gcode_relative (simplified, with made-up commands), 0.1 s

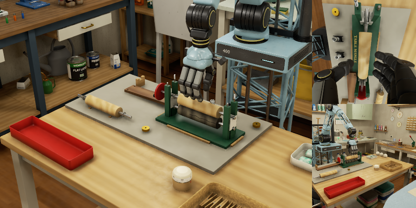R 624 90 173, -1 0 -100, 100 -5 -1, 57, tips 0 -42 176, 30 39 178, 0 38 178, -30 38 178. Base. Camera 1923 916 936, -69 -55 -47, -61 79 -2

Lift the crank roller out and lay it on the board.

G91 G1 X0.3 Y0.0 Z-1.2 A0.0 B0.0 C0.0 S56.3
